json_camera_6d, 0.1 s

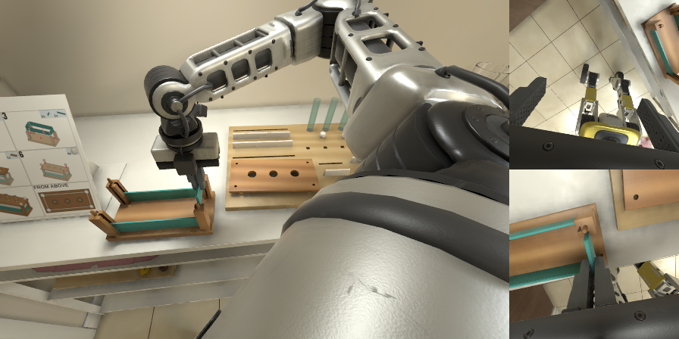R -124 31 444, 0 68 73, 100 -6 6, 4. L -358 49 62, 0 67 75, 65 -56 51, 110. Base. Head -49 48. Camera 1333, 0 -67 -74
{"right": {"position": [-0.124, 0.031, 0.444], "rotation": [-0.081, -0.728, 0.681, 0.997, -0.057, 0.058], "gripper": 0.004}, "left": {"position": [-0.358, 0.049, 0.062], "rotation": [-0.758, -0.486, 0.436, 0.653, -0.565, 0.505], "gripper": 0.110}, "base": [0.000, 0.000, 0.000], "head": [-0.858, 0.840]}

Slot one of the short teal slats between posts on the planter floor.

{"right": {"position": [-0.124, 0.035, 0.448], "rotation": [-0.082, -0.728, 0.681, 0.997, -0.058, 0.058], "gripper": 0.000}, "left": {"position": [-0.358, 0.049, 0.062], "rotation": [-0.758, -0.486, 0.436, 0.653, -0.565, 0.505], "gripper": 0.110}, "base": [0.000, 0.000, 0.000], "head": [-0.859, 0.840]}
